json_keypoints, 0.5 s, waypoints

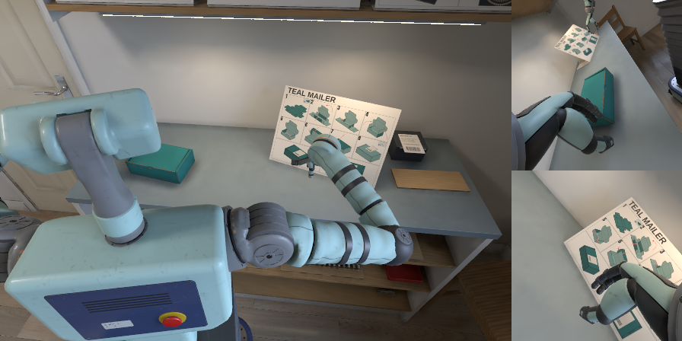R 408 -445 120, 2 0 -100, 98 -20 2, 34, tips 13 16 104, 18 62 105, 3 62 105. L 552 294 141, 0 0 -100, -23 97 0, 34, tips 13 -16 104, 18 -63 105, 4 -63 105. Base. Camera -270 -193 820, 70 -7 -71, -11 -99 -1
{"right": {"points": [406.3, -444.9, 240.4, 382.0, -439.1, 120.0, 434.5, -449.9, 120.8], "thumb": [12.6, 16.2, 104.3], "index": [17.5, 62.5, 105.1], "middle": [3.0, 62.4, 105.1]}, "left": {"points": [551.8, 294.5, 260.7, 545.7, 320.7, 140.7, 557.8, 268.2, 140.7], "thumb": [12.6, -16.2, 104.4], "index": [18.1, -62.9, 105.4], "middle": [3.8, -62.6, 105.1]}, "base": [0.0, 0.0, 0.000]}

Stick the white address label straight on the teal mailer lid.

{"right": {"points": [312.5, -523.1, 238.7, 337.4, -528.1, 118.4, 385.0, -538.7, 140.6], "thumb": [12.8, 16.5, 104.1], "index": [17.5, 63.1, 105.1], "middle": [3.0, 62.5, 105.1]}, "left": {"points": [550.0, 296.2, 260.7, 543.8, 322.3, 140.6, 556.0, 269.8, 140.7], "thumb": [12.7, -16.1, 104.4], "index": [18.6, -62.6, 105.4], "middle": [3.8, -62.7, 105.1]}, "base": [0.0, -0.5, 0.000]}
